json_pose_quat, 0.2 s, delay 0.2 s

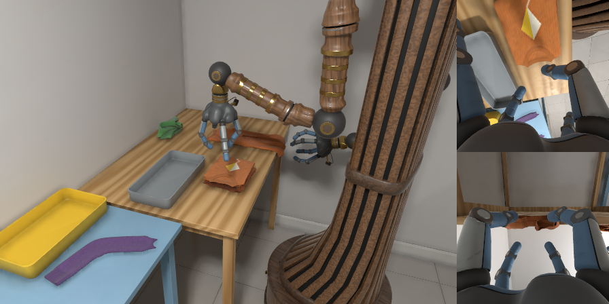R 338 -176 804, 90 32 -31, -3 74 67, 89, tips 0 -54 179, 54 0 179, 0 54 179, -54 0 179. L 418 343 994, 0 0 -100, -65 -76 0, 54, tips 0 37 179, 146 0 157, 0 -37 178, -142 0 161. Base. Camera -337 1236 1580, 55 -69 -47, -78 -63 2
{"right": {"position": [0.338, -0.176, 0.804], "rotation": [0.497, 0.178, 0.789, 0.315], "gripper": 0.089, "thumb": [0.000, -0.054, 0.179], "index": [0.054, 0.000, 0.179], "middle": [0.000, 0.054, 0.179], "ring": [-0.054, 0.000, 0.179]}, "left": {"position": [0.418, 0.343, 0.994], "rotation": [0.001, 0.939, -0.344, -0.002], "gripper": 0.054, "thumb": [0.000, 0.037, 0.179], "index": [0.146, 0.000, 0.157], "middle": [0.000, -0.037, 0.178], "ring": [-0.142, 0.000, 0.161]}, "base": [0.000, 0.000, 0.000]}

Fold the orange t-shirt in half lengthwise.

{"right": {"position": [0.347, -0.174, 0.802], "gripper": 0.100, "thumb": [0.000, -0.060, 0.179], "index": [0.060, 0.000, 0.179], "middle": [0.000, 0.060, 0.179], "ring": [-0.060, 0.000, 0.179]}, "left": {"gripper": 0.055, "thumb": [0.000, 0.038, 0.178], "index": [0.146, 0.000, 0.158], "middle": [0.000, -0.037, 0.179], "ring": [-0.147, 0.000, 0.157]}}
